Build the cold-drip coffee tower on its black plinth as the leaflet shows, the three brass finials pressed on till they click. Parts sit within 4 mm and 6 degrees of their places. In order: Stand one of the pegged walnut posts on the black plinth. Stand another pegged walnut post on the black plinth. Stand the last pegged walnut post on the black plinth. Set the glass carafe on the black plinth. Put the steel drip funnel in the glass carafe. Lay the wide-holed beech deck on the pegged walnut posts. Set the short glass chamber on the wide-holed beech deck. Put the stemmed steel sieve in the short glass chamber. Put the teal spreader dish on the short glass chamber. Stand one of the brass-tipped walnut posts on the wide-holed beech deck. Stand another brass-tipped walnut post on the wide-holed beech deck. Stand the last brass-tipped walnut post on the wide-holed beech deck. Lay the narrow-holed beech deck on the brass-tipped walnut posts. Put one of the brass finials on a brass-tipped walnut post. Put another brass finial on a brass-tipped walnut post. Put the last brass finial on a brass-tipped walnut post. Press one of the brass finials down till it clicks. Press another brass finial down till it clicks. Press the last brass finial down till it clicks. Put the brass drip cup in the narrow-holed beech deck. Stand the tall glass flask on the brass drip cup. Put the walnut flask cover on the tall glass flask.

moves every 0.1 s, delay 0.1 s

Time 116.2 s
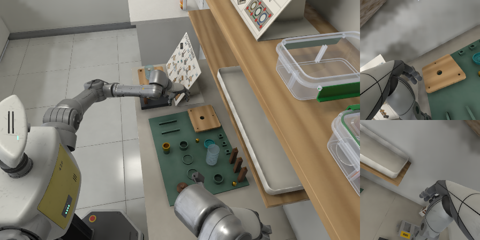C552 R540668294500600500600500501104t509490633i525612635m507613635r489613631e475653225 L504758487500600501411500455083t511499634i526400635m507399635r489457571e395729479

L531521462500504500500
L532521462499504499500
L532521462499503499500
L532520462500503500500
L531520462500503500500
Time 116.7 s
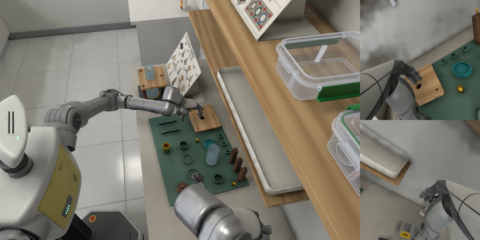C552 R540668294500600500600500501104t509490633i525612635m507613635r489613631e475653225 L522770468500600500408500461083t511499634i525400635m507399635r489457571e412739471

L531521462
L531521463500502499500
L530519465
L526517468500501499500
L520514475
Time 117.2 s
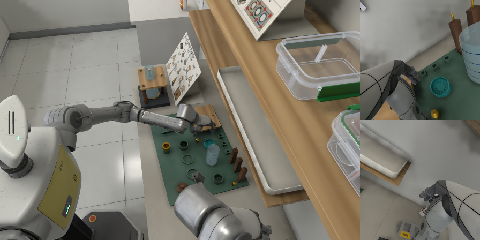C552 R540668294500600500600500501104t509490633i525612635m507613635r489613631e475653225 L539781449499600500406499465083t511499634i525400635m507399635r489457571e429746458

L514510482
L507504491
hold
hold
hold
